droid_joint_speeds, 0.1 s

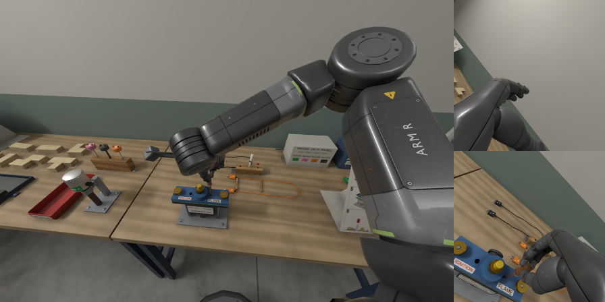R joints 124 16 -114 118 78 -84 119, 413 -50 1059, 1 -5 -100, 94 -35 3, 4, tips 14 36 124, 24 53 125, 6 56 125, -10 43 55, -22 42 51. L joints 25 120 34 141 -113 50 -20, 332 185 1447, 71 -70 -8, -70 -68 -19, 96, tips 15 12 123, 21 -106 124, 4 -106 125, -13 -107 122, -28 -104 102. Torso joints 326. Base. Head -15 38. Camera 83 -21 1429, 75 -21 -63, -26 -97 1

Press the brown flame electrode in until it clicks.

[-0.04, -0.03, -0.02, 0.01, -0.05, 0.01, 0.05, 1.00, 0.000, 0.000, 0.000, 0.000, 0.000, 0.000, 0.000, 0.000, 0.000, 0.000, 0.000, 0.000, 0.000, 0.000, 0.000, 0.00, -0.01, 0.00, 0.00, 0.00, 0.00, 0.00, 0.00, 0.000, 0.000, 0.000, 0.000, 0.000, 0.000, 0.000, 0.000, 0.000, 0.000, 0.000, 0.000, 0.000, 0.000, 0.000, 0.000, 0.000, 0.000, 0.00, 0.00, 0.00]
